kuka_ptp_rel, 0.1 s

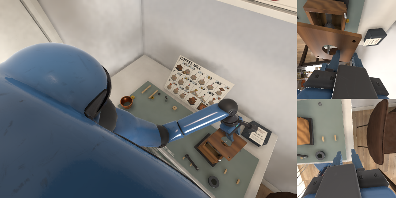R joints 40 -5 124 11 -108 -41, 367 -404 174, 25 2 -97, 9 -100 0, 32. L joints -30 24 91 25 -90 112, 526 -147 229, 12 -55 -83, 96 -16 24, 40. Torso joints 729. Base. Camera 82 46 882, 40 37 -84, 67 -74 0

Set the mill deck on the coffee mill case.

R: PTP_REL {A1 0.03, A2 0.04, A3 -0.09, A4 0.02, A5 0.02, A6 -0.03}
L: PTP_REL {A1 0.02, A2 0.71, A3 -3.91, A4 0.29, A5 0.84, A6 -0.55}
L: GRIP(30.4)
